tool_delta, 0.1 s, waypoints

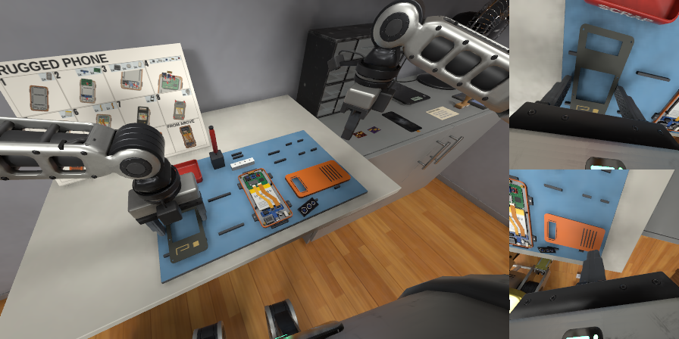R 222 265 360, 0 100 0, 64 0 77, 0. L -160 379 190, 0 100 0, 92 0 40, 80. Base. Head -15 47. Camera 405, 0 74 68, 100 0 0

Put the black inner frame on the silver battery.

R500500500500500501500 L500500500500500499486 B500500500 E499500
